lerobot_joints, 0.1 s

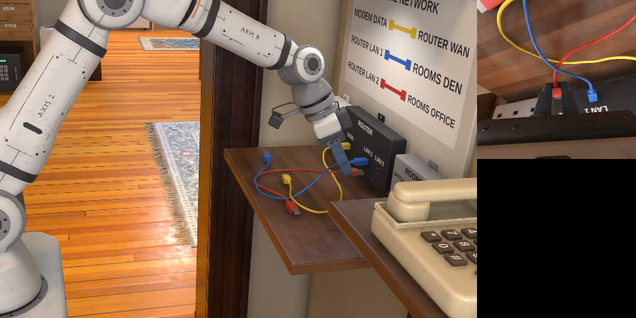R joints -4 26 90 -18 40 36, 716 11 933, 43 -19 -88, 36 93 -2, 14. Torso joints 342. Camera 154 -910 1370, 32 87 -38, 94 -32 5
{"j1.pos": -3.5, "j2.pos": 26.1, "j3.pos": 89.8, "j4.pos": -18.0, "j5.pos": 39.9, "j6.pos": 36.3, "grip.pos": 13, "t1.pos": 342.4}

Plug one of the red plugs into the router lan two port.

{"j1.pos": -2.1, "j2.pos": 26.3, "j3.pos": 89.6, "j4.pos": -11.4, "j5.pos": 37.4, "j6.pos": 21.9, "grip.pos": 0, "t1.pos": 342.4}
